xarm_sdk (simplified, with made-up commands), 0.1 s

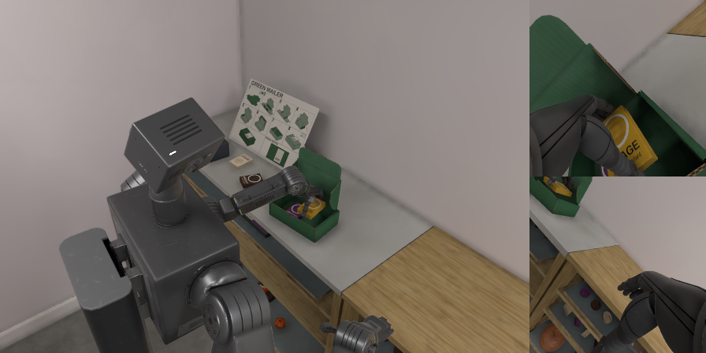R 420 -251 99, 17 5 -98, 95 25 17, 81, tips 13 -10 103, 18 89 104, 3 90 106, -10 90 102, -24 88 86. L 639 240 87, 6 1 -100, -97 -22 -6, 81, tips 13 11 103, 17 -88 104, 3 -87 106, -10 -87 103, -24 -84 88. Base. Camera -134 -610 1053, 45 67 -59, 83 -55 0
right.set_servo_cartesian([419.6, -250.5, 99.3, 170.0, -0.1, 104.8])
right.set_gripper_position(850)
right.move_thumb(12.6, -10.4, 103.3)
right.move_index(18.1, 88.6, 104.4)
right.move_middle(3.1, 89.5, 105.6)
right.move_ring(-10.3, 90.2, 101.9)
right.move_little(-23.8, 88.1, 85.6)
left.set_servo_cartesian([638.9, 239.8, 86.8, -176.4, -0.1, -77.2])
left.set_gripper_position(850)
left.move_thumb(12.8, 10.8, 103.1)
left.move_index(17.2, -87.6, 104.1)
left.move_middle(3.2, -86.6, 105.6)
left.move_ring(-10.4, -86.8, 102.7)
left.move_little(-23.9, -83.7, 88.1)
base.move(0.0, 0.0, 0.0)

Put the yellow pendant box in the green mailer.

right.set_servo_cartesian([418.9, -250.2, 99.7, 169.9, -0.1, 104.8])
right.move_thumb(12.7, -10.3, 103.3)
right.move_index(18.8, 89.2, 104.5)
right.move_ring(-10.3, 90.1, 101.9)
right.move_little(-23.8, 88.3, 85.7)
left.set_servo_cartesian([641.0, 240.3, 59.1, -180.0, 0.0, -77.2])
left.set_gripper_position(744)
left.move_thumb(12.1, -0.9, 105.9)
left.move_index(17.3, -83.3, 105.4)
left.move_middle(3.3, -80.6, 105.6)
left.move_ring(-9.5, -84.8, 102.6)
left.move_little(-23.8, -84.4, 87.9)
